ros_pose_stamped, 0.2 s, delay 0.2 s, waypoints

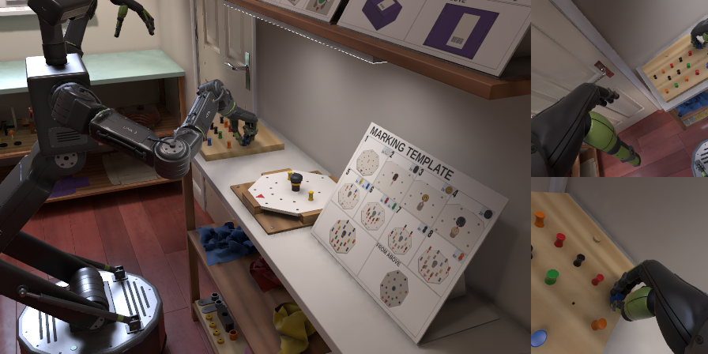R 546 -183 41, 8 2 -100, 96 25 8, 4, tips 15 38 124, 24 56 126, 6 57 125, -9 40 63, -21 39 57. L 288 176 343, 0 0 -100, -100 0 0, 96, tips 15 12 123, 21 -106 124, 4 -106 125, -13 -107 122, -28 -104 102. Base. Camera -25 -1737 685, 35 84 -42, 92 -38 0
right_pose: {position: {x: 0.5456, y: -0.1835, z: 0.0406}, orientation: {x: 0.611, y: 0.791, z: 0.030, w: 0.025}}
right_gripper: {position: 0.0038}
right_thumb: {thumb_x: 0.0151, thumb_y: 0.0377, thumb_z: 0.1244}
right_index: {index_x: 0.0237, index_y: 0.0562, index_z: 0.1257}
right_middle: {middle_x: 0.0056, middle_y: 0.0568, middle_z: 0.1248}
right_ring: {ring_x: -0.0095, ring_y: 0.0400, ring_z: 0.0634}
right_little: {little_x: -0.0209, little_y: 0.0394, little_z: 0.0569}
left_pose: {position: {x: 0.2876, y: 0.1757, z: 0.3429}, orientation: {x: 0.707, y: -0.707, z: -0.001, w: 0.000}}
left_gripper: {position: 0.0960}
left_thumb: {thumb_x: 0.0150, thumb_y: 0.0120, thumb_z: 0.1231}
left_index: {index_x: 0.0211, index_y: -0.1056, index_z: 0.1242}
left_middle: {middle_x: 0.0040, middle_y: -0.1062, middle_z: 0.1253}
left_ring: {ring_x: -0.0126, ring_y: -0.1069, ring_z: 0.1215}
left_little: {little_x: -0.0281, little_y: -0.1044, little_z: 0.1022}
base: {forward: 0.0000, left: 0.0000, turn_left: 0.000}

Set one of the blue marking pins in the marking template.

right_pose: {position: {x: 0.5467, y: -0.1897, z: 0.0731}, orientation: {x: 0.614, y: 0.788, z: 0.027, w: 0.028}}
right_gripper: {position: 0.0000}
right_thumb: {thumb_x: 0.0168, thumb_y: 0.0523, thumb_z: 0.1189}
right_index: {index_x: 0.0223, index_y: 0.0481, index_z: 0.1229}
right_middle: {middle_x: 0.0056, middle_y: 0.0507, middle_z: 0.1220}
right_ring: {ring_x: -0.0094, ring_y: 0.0400, ring_z: 0.0589}
right_little: {little_x: -0.0200, little_y: 0.0404, little_z: 0.0538}
left_pose: {position: {x: 0.2880, y: 0.1758, z: 0.3428}, orientation: {x: 0.707, y: -0.707, z: 0.000, w: 0.000}}
base: {forward: -0.0002, left: 0.0001, turn_left: 0.000}
